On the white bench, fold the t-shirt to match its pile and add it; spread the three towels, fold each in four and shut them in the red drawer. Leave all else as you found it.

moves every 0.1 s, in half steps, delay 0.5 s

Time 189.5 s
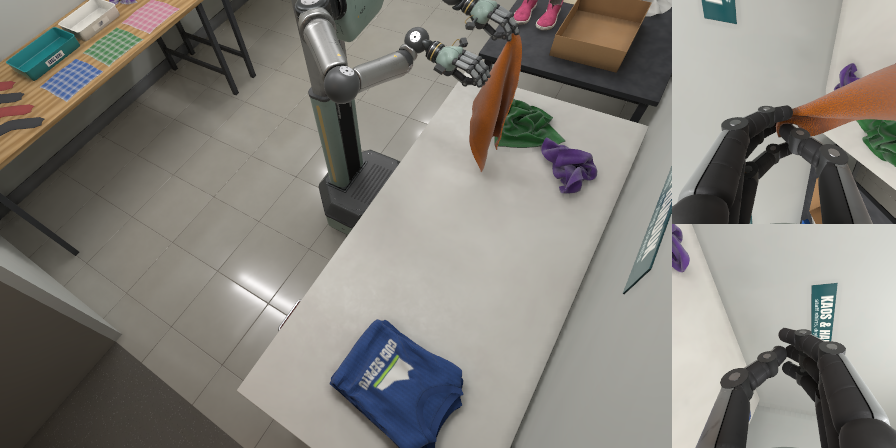C557 R575733513574524438518403484000t500494645i523504647m500509649r477504647e473704492 L609733564574536443472593522001t500504643i523500643m500485649r477508641e587755674

hold
hold
hold
hold
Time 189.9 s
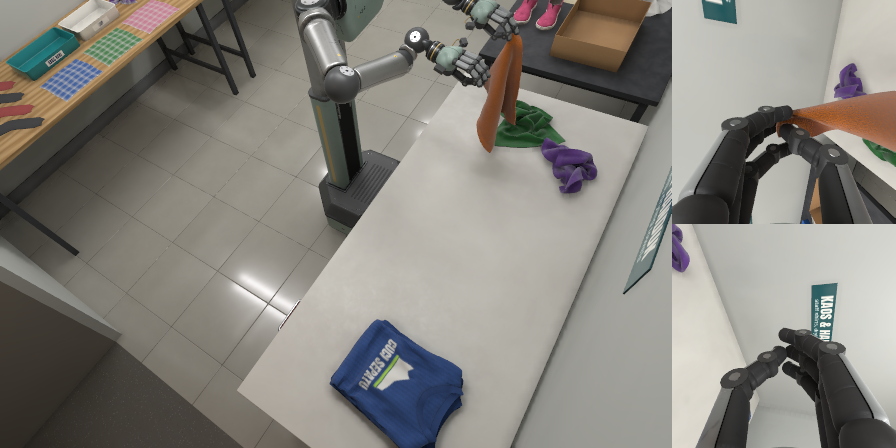C557 R575733513574524438518403484000t500494645i523504647m500509649r477504647e473704492 L609733564574536443472593522001t500504643i523500643m500485649r477508641e587755674

hold
hold
hold
hold
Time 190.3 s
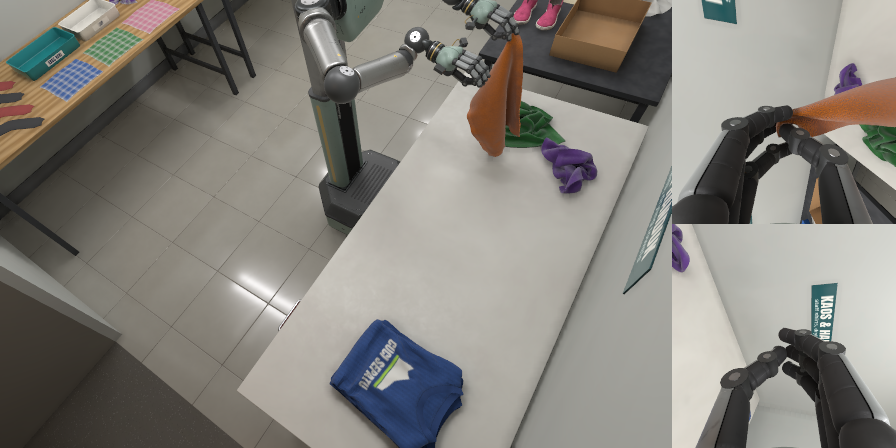C557 R575733513574524438518403484000t500494645i523504647m500509649r477504647e473704492 L609733564574536443472593522001t500504643i523500643m500485649r477508641e587755674

hold
hold
hold
hold
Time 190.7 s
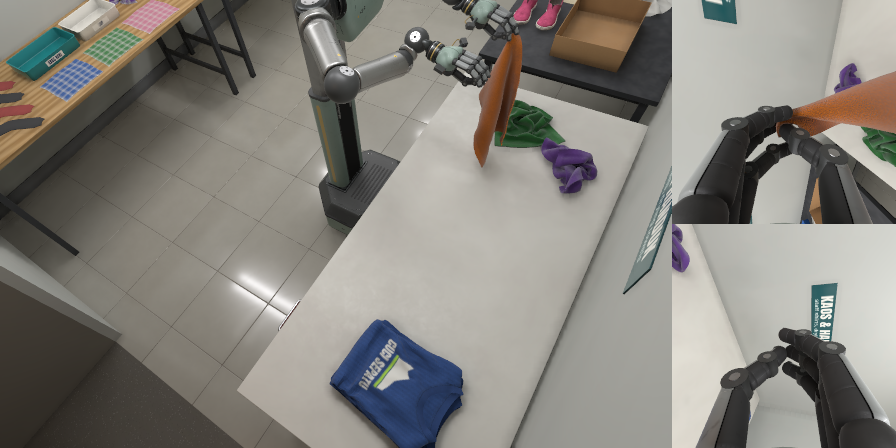C557 R575733513574524438518403484000t500494645i523504647m500509649r477504647e473704492 L609733564574536443472593522001t500504643i523500643m500485649r477508641e587755674

hold
hold
Rt500500499
hold
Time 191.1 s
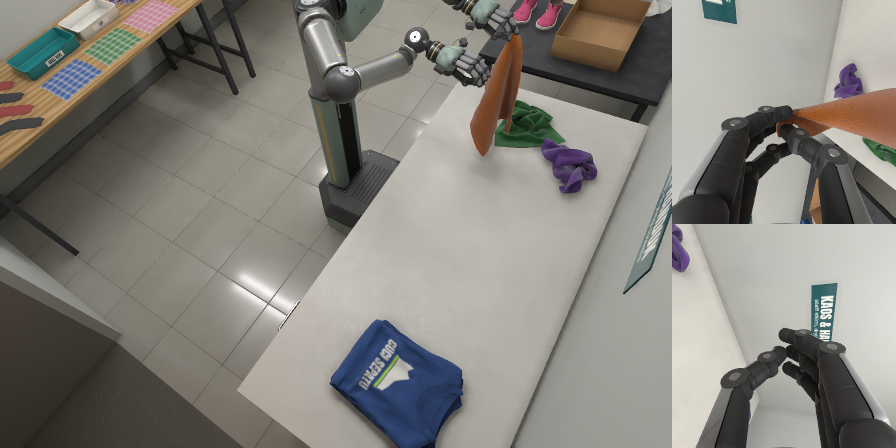C557 R575733513574524438518403484000t500494645i523504647m500509649r477504647e473704492 L609733564574536443472593522001t500504643i523500643m500485649r477508641e587755674

hold
Rt500501500i500499500r500499500
Rt500502499m500495497r500499499
Rm500495498
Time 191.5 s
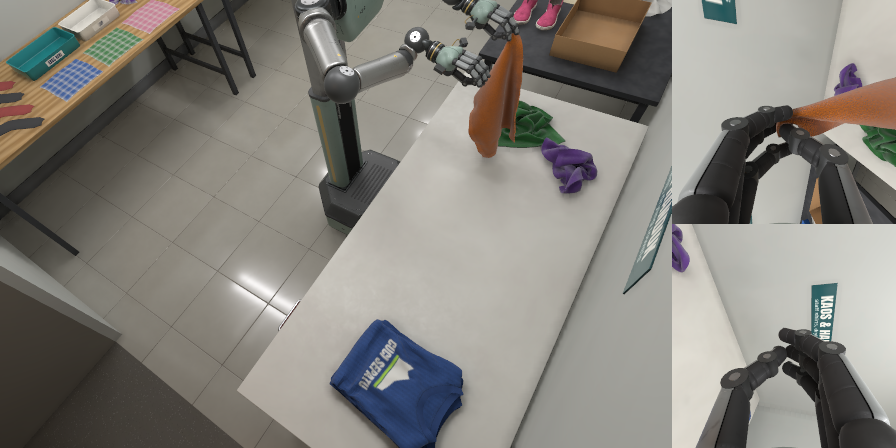C557 R575733513574524438518403484000t500494645i523504647m500509649r477504647e473704492 L609733564574536443472593522001t500504643i523500643m500485649r477508641e587755674

hold
hold
Ri500500499
hold
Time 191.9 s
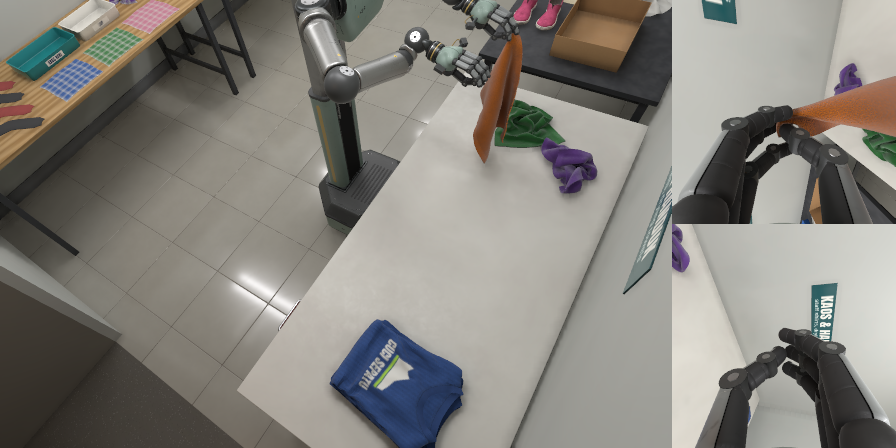C557 R575733513574524438518403484000t500494644i523503647m500508648r477503647e473704492 L609733564574536443472593522001t500504643i523500643m500485649r477508641e587755674

hold
hold
B500499500
B500495500
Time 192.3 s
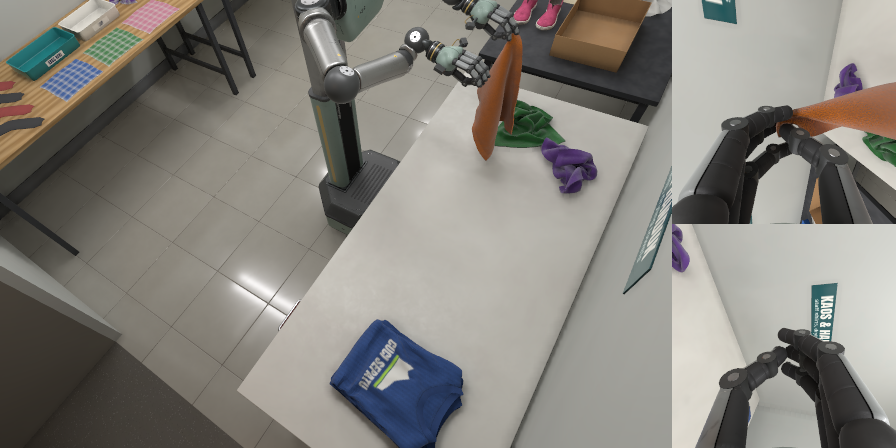C557 R575733513574524438518403484000t500495644i523503647m500508648r477502646e473704492 L609733564574536443472593522001t500504643i523500643m500485649r477508641e587755674

B500487500
B499479500
B499471499
Rm500496498 B498465499
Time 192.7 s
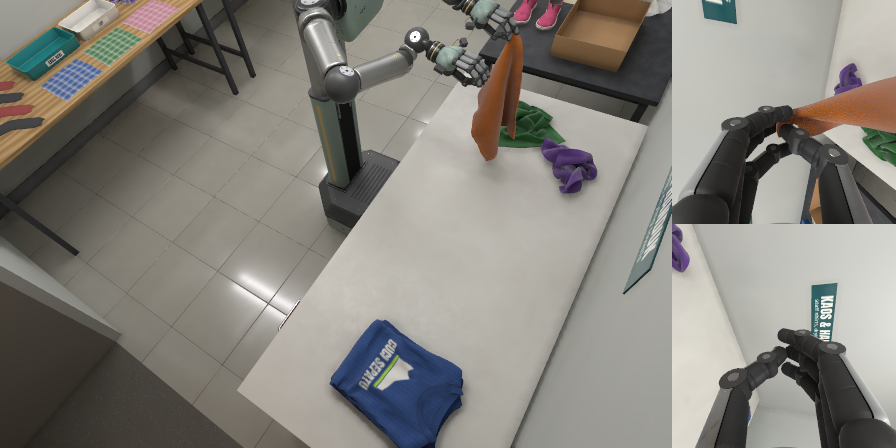C557 R575733513574524438518403484000t500495644i523503646m500508648r477502646e473704492 L609733564574536443472593522001t500504643i523500643m500485649r477508641e587755674

L491496494500498500500 B498459499
B498453499
B498447499
B498444499
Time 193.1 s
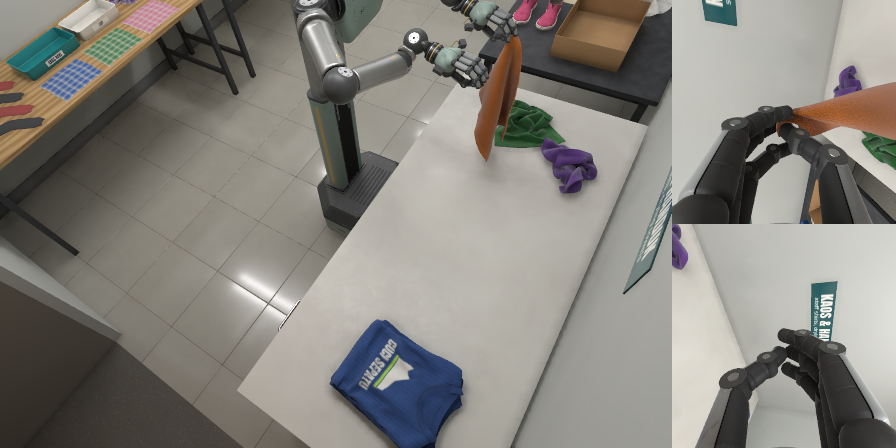C557 R571733507574524438518403484000t500495644i523503646m500508648r477502646e468704485 L605733558574536443472593522001t500504643i523500643m500485649r477508641e583755667

B498440499
Rt500501499 B498437499
B497434498
B497432498
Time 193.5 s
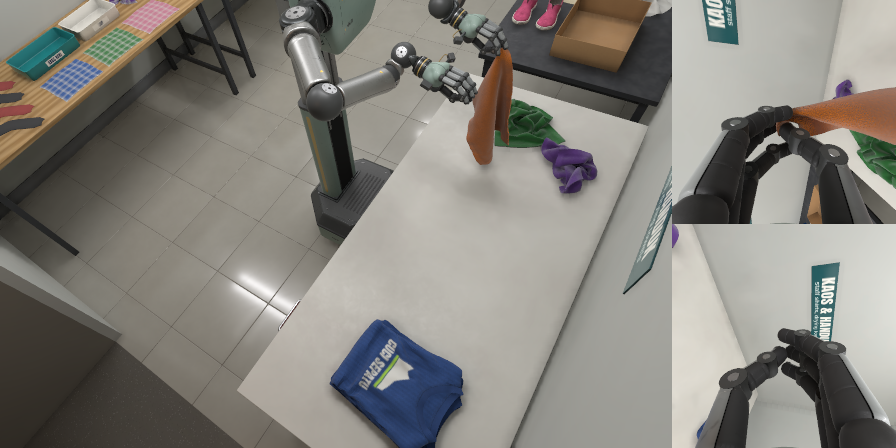C557 R558733490574524437518403484000t500495644i523503646m500509648r477502646e456704469 L592733541574536444471593522001t500504643i523500643m500485649r477508641e571755650

B497431499
B497433499
B497434498
B498435498
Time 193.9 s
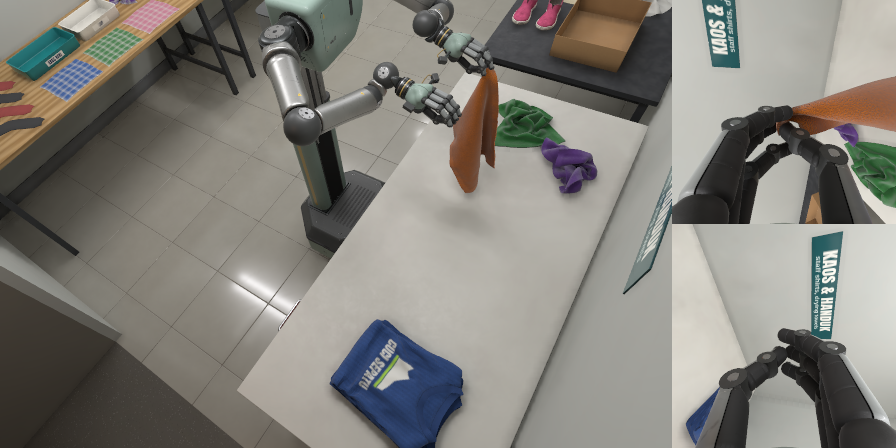C557 R542733467574524437518403484000t500495644i523503646m500508648r477502646e440704447 L576733518574536443472593522001t500504643i523500643m500485649r477508641e556755628

B498440499
B498443499
B498447499
B498453499
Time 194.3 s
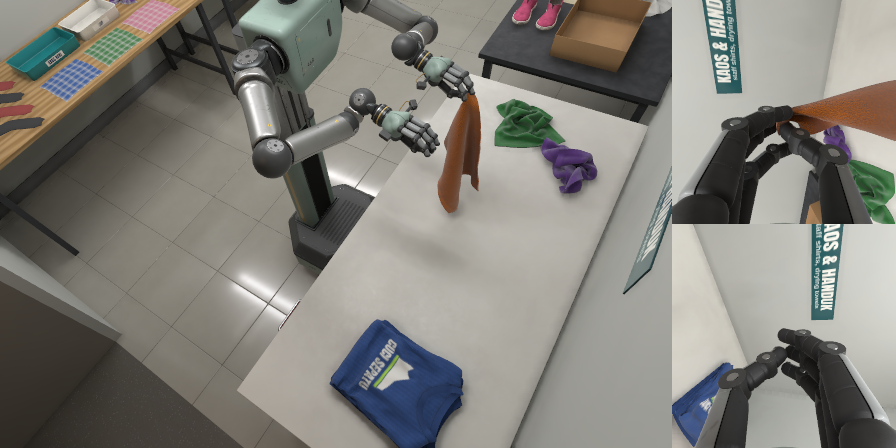C557 R525733445574524437518403484000t500494644i523503646m500508648r477502646e421704423 L560733496574536443472593522001t500504643i523500643m500485649r477508641e538755603

B498459499
B499464499
B499472500
B499478500
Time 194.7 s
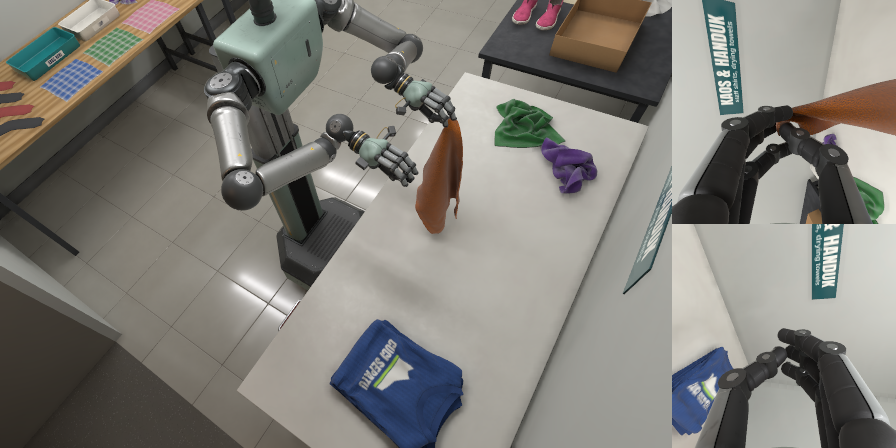C557 R509733423574524437518403484000t500494644i523503646m500508648r477502646e406704402 L544733474574536443472593523001t500504643i523500643m500485649r477508641e523755582

B499485500
B500493499
hold
hold
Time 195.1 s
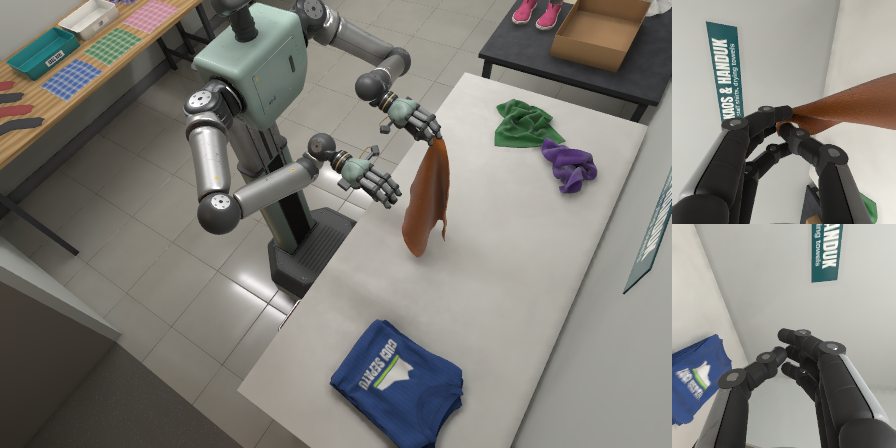C557 R499733409573524436517403483000t500494644i523503646m500508648r477502646e397704390 L534733460574536443472593523001t500504643i523500643m500485649r477508641e514755569

hold
hold
hold
hold
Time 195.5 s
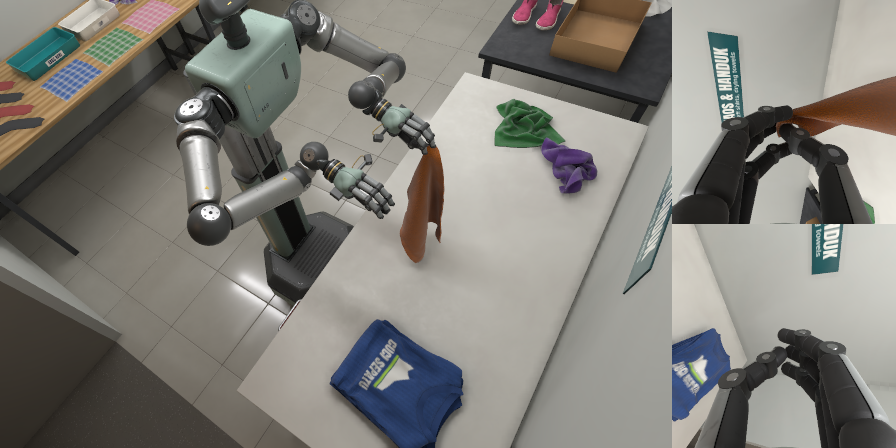C557 R495733405573524436518403483000t500494644i523503646m500508648r477502646e394704386 L530733455574536443472593523001t500504643i523500643m500485649r477508641e512755566

hold
hold
hold
hold
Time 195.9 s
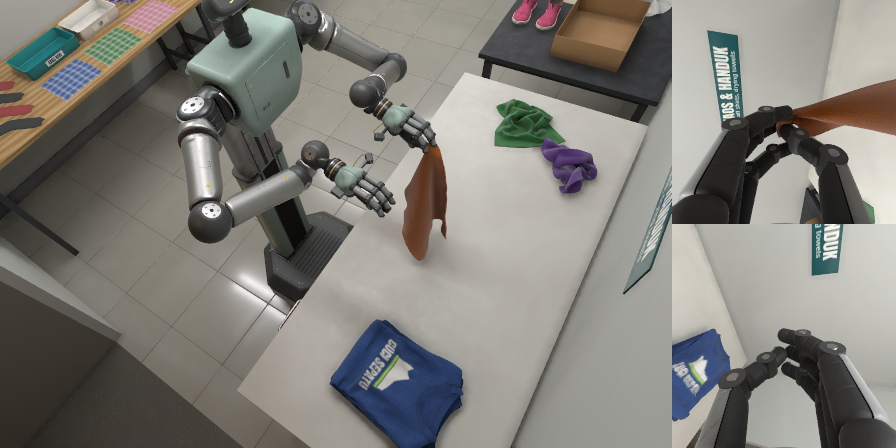C557 R496733405573524436518403484000t500494644i523503646m500508648r477502646e394704386 L531733456573536442472593522001t500504643i523500643m500485649r477508641e512755566

hold
hold
hold
hold
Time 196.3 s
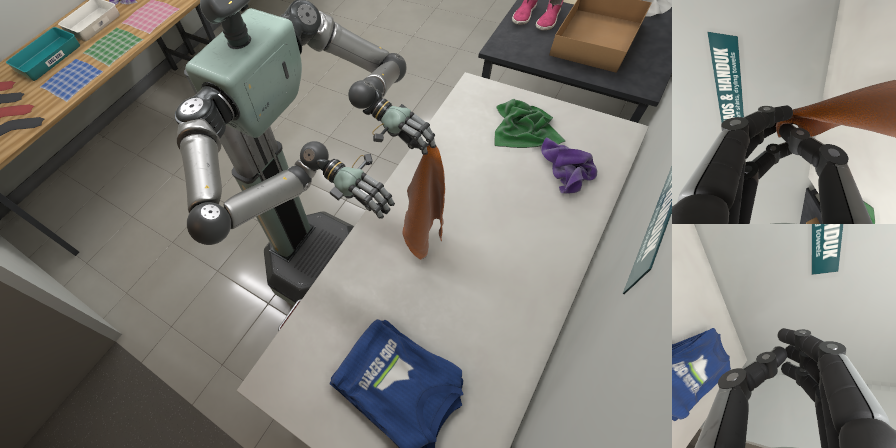C557 R496733405573524436518403484000t500494644i523503646m500508648r477502646e394704386 L531733456573536442472593523001t500504643i523500643m500485649r477508641e512755566

hold
hold
hold
hold
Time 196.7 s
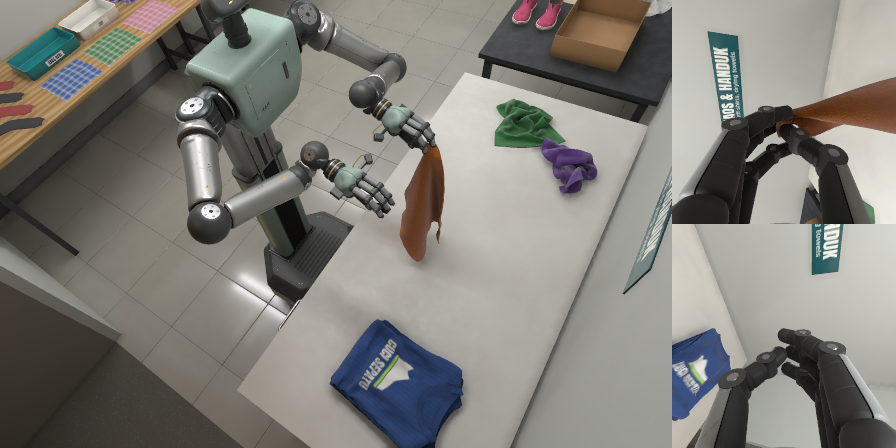C557 R496733405573524436518403484000t500494644i523503646m500508648r477502646e394704386 L531733456573536442472593523001t500504643i523500643m500485649r477508641e512755566

hold
hold
hold
hold
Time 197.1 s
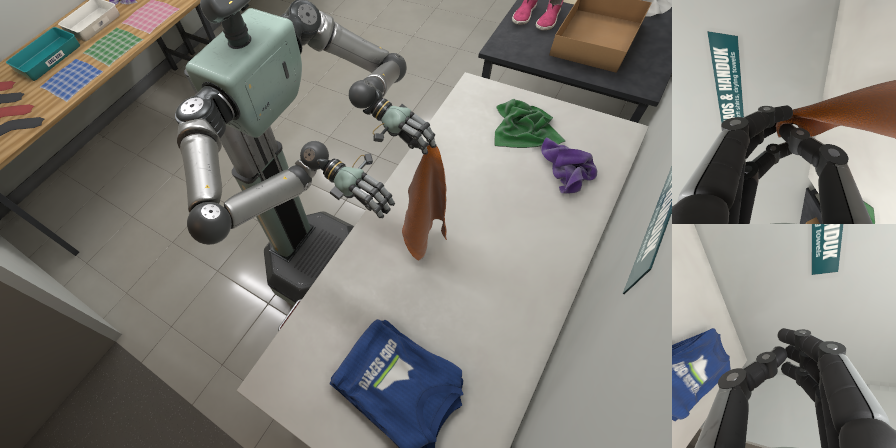C557 R496733405573524436518403484000t500494644i523503646m500508648r477502646e394704386 L531733456573536442472593523001t500504643i523500643m500485649r477508641e512755566

hold
hold
hold
hold
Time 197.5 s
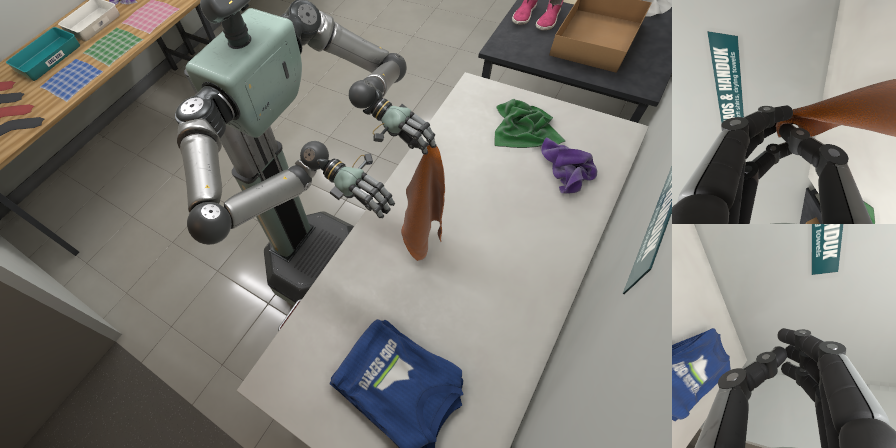C557 R496733405573524436518403484000t500494644i523503646m500508648r477502646e394704386 L531733456573536442472593523001t500504643i523500643m500485649r477508641e512755566

Rt500501499
hold
hold
hold
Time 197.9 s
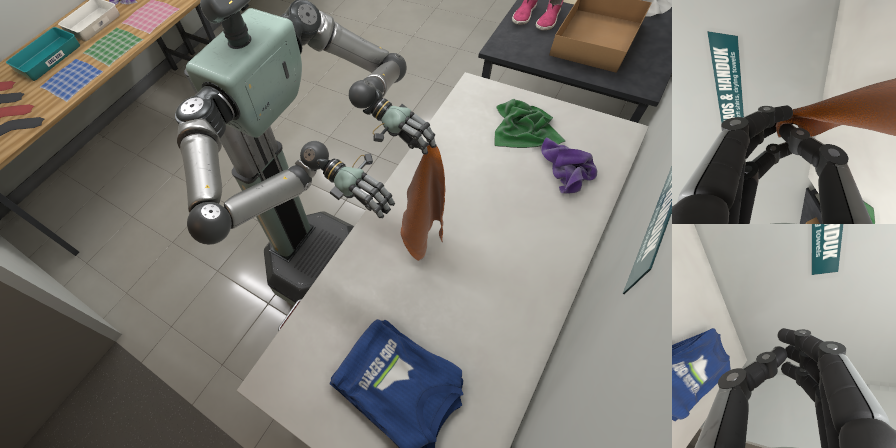C557 R496733405573524436518403484000t500494644i523503646m500508648r477502646e394704386 L531733456573536442472593523001t500504643i523500643m500485649r477508641e512755566

Rt500501500
hold
hold
hold
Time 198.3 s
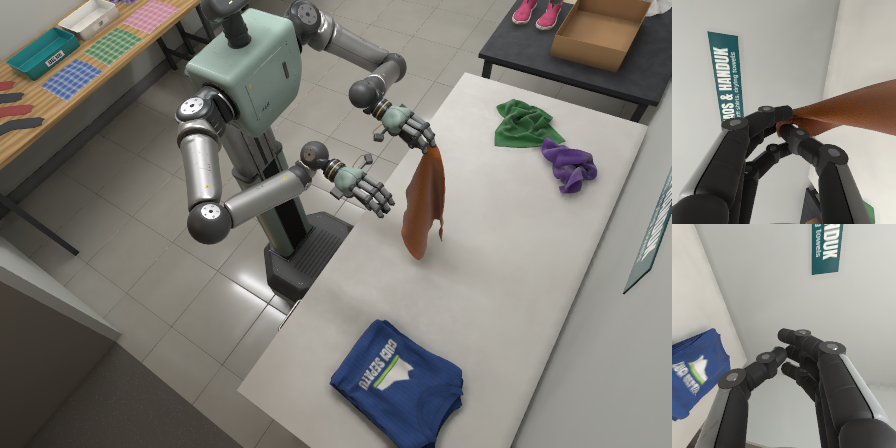C557 R496733405573524436518403484000t500494643i523503646m500508648r477502646e394704386 L531733456573536442472593523001t500504643i523500643m500485649r477508641e512755566

hold
hold
hold
hold
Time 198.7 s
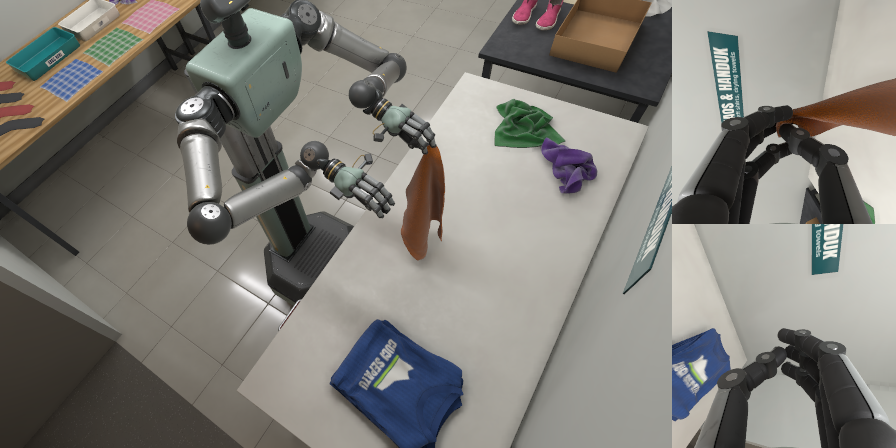C557 R496733405573524436518403484000t500494644i523503646m500508648r477502646e394704386 L531733456573536442472593523001t500504643i523500643m500485649r477508641e512755566

hold
hold
hold
R496512508501500502500 L500502507
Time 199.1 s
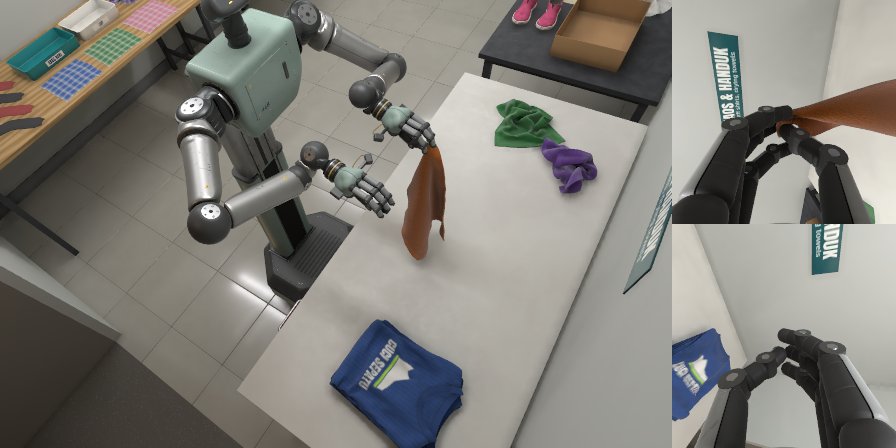C557 R496733405573524436518403484000t500494644i523503646m500508648r477502646e394704386 L531733456573536442472593523001t500504643i523500643m500485649r477508641e512755566

R495524511502498503500t500494501i500506502m500503500r500507502 L502506511
R496532515503498505500t500478503i500517503m500516501r500517502 L503508512
R494536516503498505500t500470502i500530502m500529500r500530501 L505510514501498502500
R495542518503496508500t500468500i500533499m500525499r500531499 L506512515
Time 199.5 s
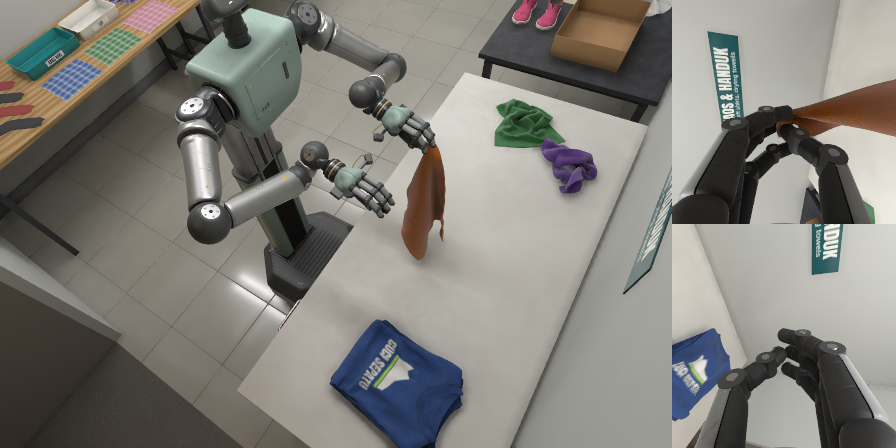C557 R496733405573524436518403484000t500494644i523503646m500508648r477502646e394704386 L531733456573536442472593523001t500504643i523500643m500485649r477508641e512755566

R494544519504496509500t500477499m500517499r500523499 L505514518
R494550519506496508500m500512498r500514499 L505514518
R495552521506496508500 L508516519501498502500
R494556523506496508500i500502500 L509518520
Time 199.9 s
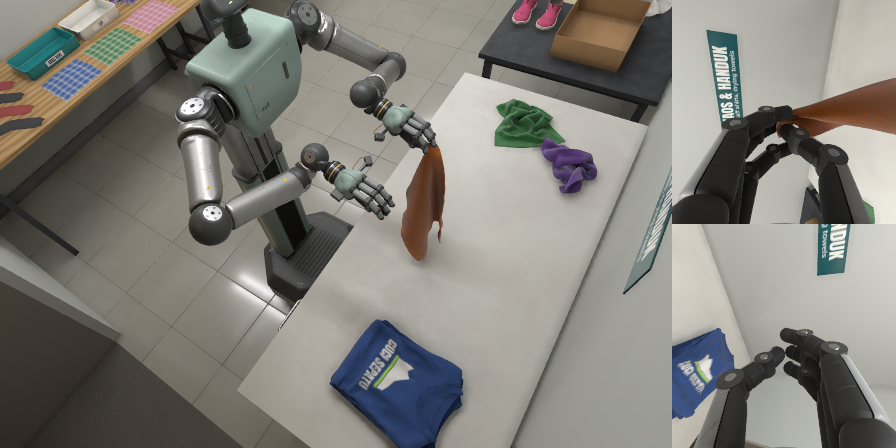C557 R495739407573528438520404482013t500484645i523512648m500515648r477512647e395706387 L532735458573536443472593523001t500504643i523500643m500485649r477508641e511755568

R495556525506496508500m500502500 L509518523503498501500
R496562527507496510500t500501500 L510520525
R496564527506496513500t500501500m500499500 L510520525501498502500
R496566527506496513500m500499500 L511522527
